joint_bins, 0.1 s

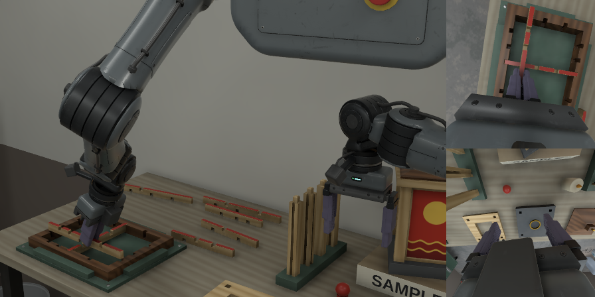R joints -5 19 -73 122 2 -103 72, 121 16 178, 0 0 -100, 0 -100 0, 94. L joints -51 7 35 102 -9 -47 -106, 48 582 56, 5 44 -90, 99 -11 0, 8. Torso joints 625. Base. Camera -860 -285 660, 82 48 -31, 51 -86 0

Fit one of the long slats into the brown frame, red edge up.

128 128 128 128 128 128 128 255 129 128 128 127 128 129 128 0 128 128 128 128
